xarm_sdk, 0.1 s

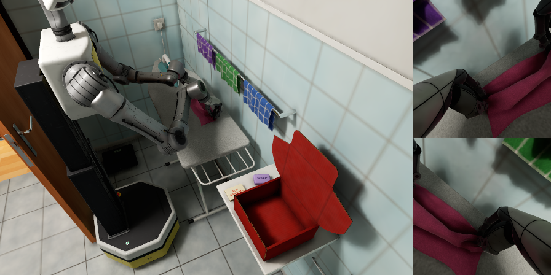R 614 -10 48, -10 -1 -99, 99 8 -10, 0, tips 19 52 131, 25 64 135, 6 63 134, -11 60 131. L 587 205 48, -10 -1 -100, -99 -8 10, 0, tips 18 -47 133, 25 -61 136, 6 -59 134, -11 -55 131. Base. Camera 183 -1079 999, 24 67 -70, 92 -39 -6
right.set_servo_cartesian([614.4, -9.6, 48.4, -174.1, 0.1, 94.6])
right.set_gripper_position(0)
right.move_thumb(19.0, 51.6, 130.8)
right.move_index(25.5, 63.6, 134.8)
right.move_middle(6.1, 62.9, 133.5)
right.move_ring(-10.9, 60.2, 131.4)
left.set_servo_cartesian([587.5, 205.1, 48.0, 174.3, -0.1, -85.3])
left.set_gripper_position(0)
left.move_thumb(18.1, -46.7, 132.5)
left.move_index(24.8, -61.4, 135.6)
left.move_middle(6.0, -58.6, 134.3)
left.move_ring(-11.1, -55.4, 131.4)
base.move(0.0, 0.0, 0.0)

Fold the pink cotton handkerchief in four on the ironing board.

right.set_servo_cartesian([615.9, -9.7, 43.5, -176.7, -0.2, 94.6])
right.move_thumb(19.0, 61.3, 125.8)
right.move_index(23.4, 53.4, 131.1)
right.move_middle(6.1, 60.8, 132.6)
right.move_ring(-11.0, 61.0, 131.4)
left.set_servo_cartesian([588.9, 204.9, 43.0, 176.9, 0.1, -85.3])
left.move_thumb(19.1, -62.7, 125.4)
left.move_index(22.4, -47.8, 130.4)
left.move_middle(5.9, -55.6, 133.0)
base.move(0.0, 0.2, 0.0)
